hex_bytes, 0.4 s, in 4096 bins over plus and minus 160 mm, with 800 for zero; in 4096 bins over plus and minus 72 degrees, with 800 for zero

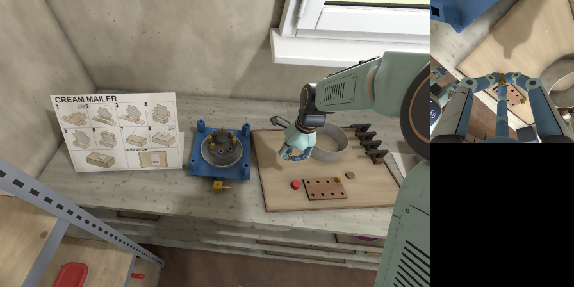R 256 589 383, 1 100 0, 92 -1 39, 10, tips 0 -13 147, 11 6 147, -12 7 146. Base. Camera 1545, 0 81 59, 100 0 0

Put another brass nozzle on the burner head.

B6D38C70B8068007C6FFF800800800800800800800800800800800800
